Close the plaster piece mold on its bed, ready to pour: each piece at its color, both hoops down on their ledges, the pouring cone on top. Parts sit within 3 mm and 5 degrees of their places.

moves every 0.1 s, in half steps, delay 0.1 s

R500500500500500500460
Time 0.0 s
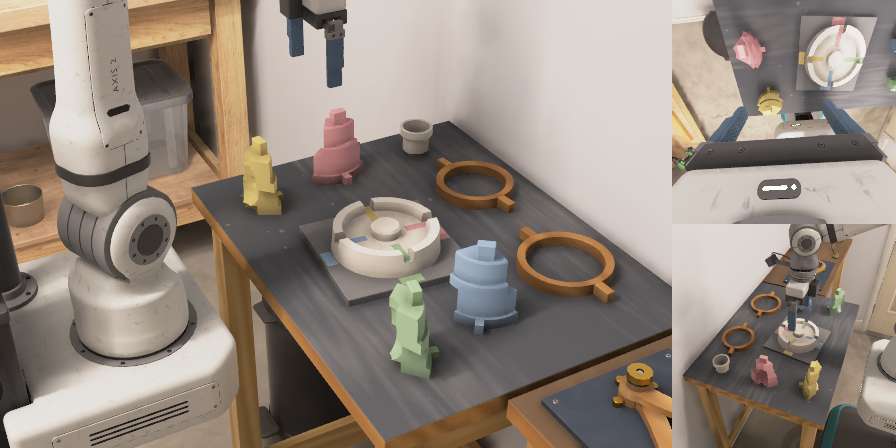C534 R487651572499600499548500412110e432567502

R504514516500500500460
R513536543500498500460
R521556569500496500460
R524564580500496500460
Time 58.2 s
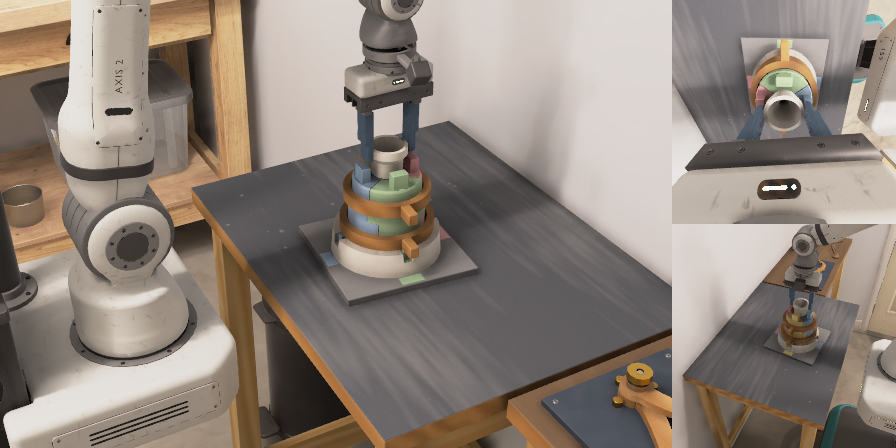C534 R513670544500600499412499452055e440568505

hold
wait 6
R500500500500500500514
hold
hold
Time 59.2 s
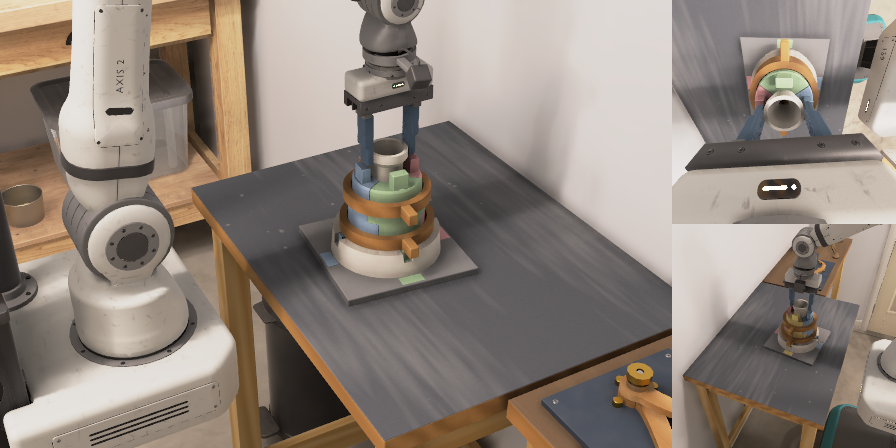C534 R513671544500600499412499452055e441568505

hold
hold
hold
R500492500
R500470500
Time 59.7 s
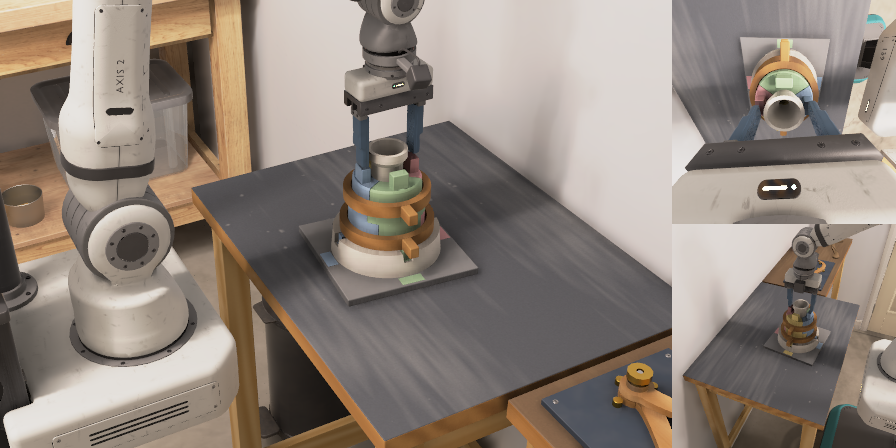C534 R513671544500600499412499452069e441568505

R497444498
R485418491
R467408482
R446412469
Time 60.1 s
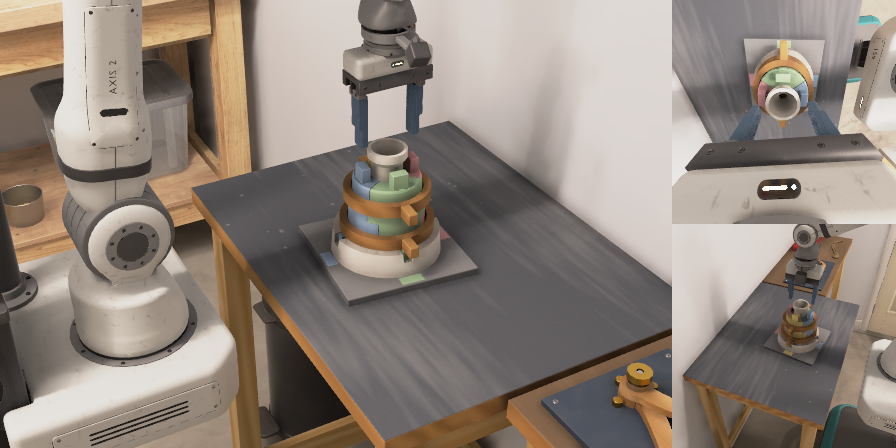C534 R512661544500600499412499452069e436568503

R433428464500500500500
R435452465
R447474472
R472490485
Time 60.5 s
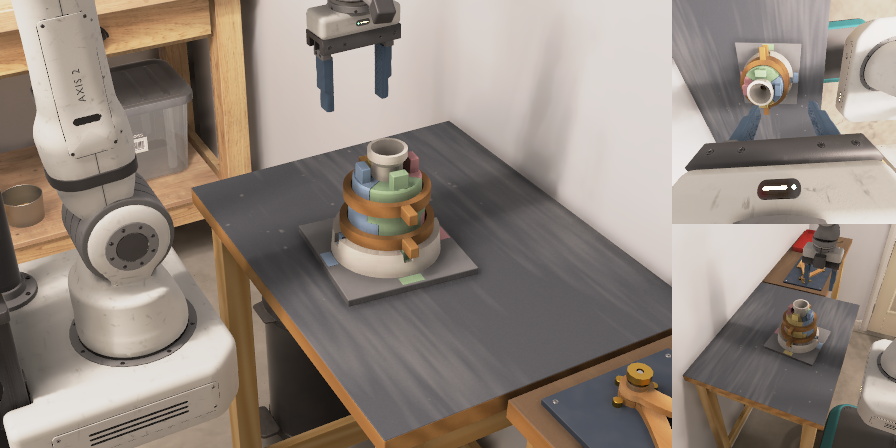C534 R500646537501600499412500452069e420568494

hold
hold
hold
hold
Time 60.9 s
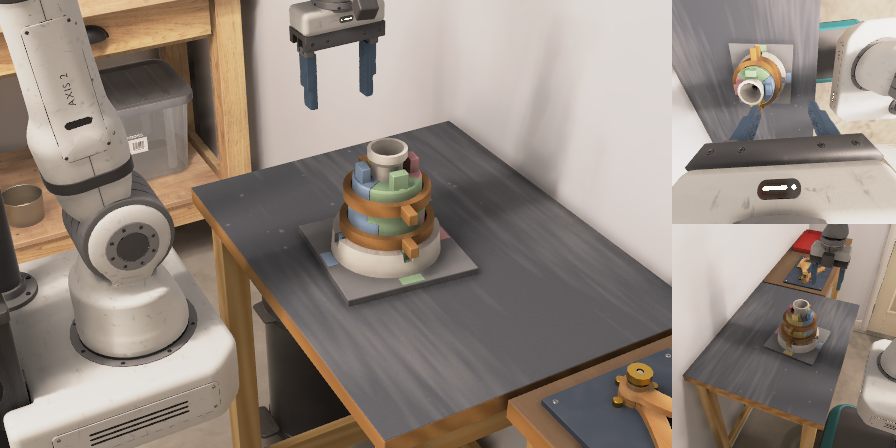C534 R497645535500600499412500452069e416568492

hold
R500500500
hold
hold
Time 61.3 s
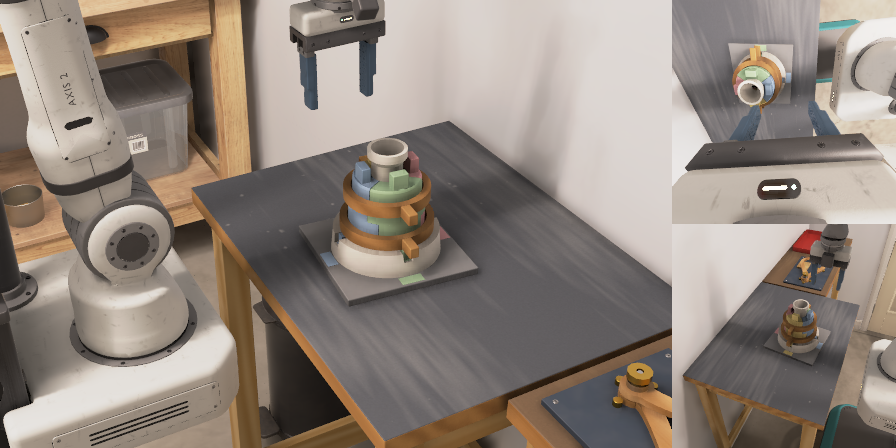C534 R497645535500600499412500452069e416568492

hold
hold
hold
hold
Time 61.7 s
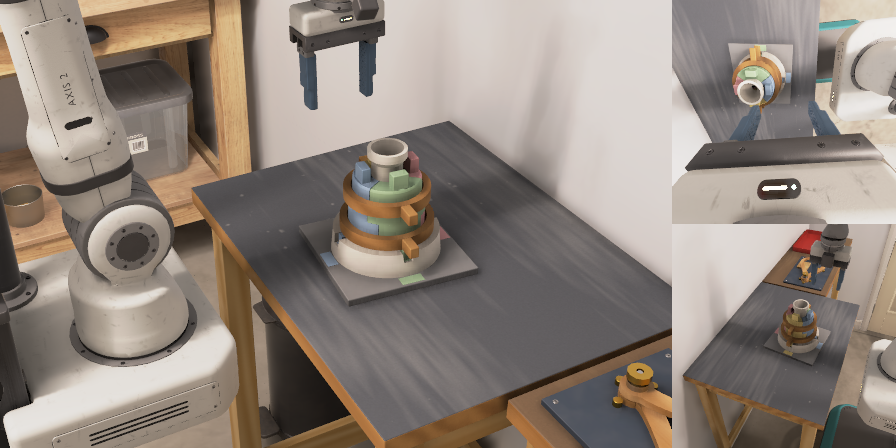C534 R496645535500600499412500452069e416568492

done
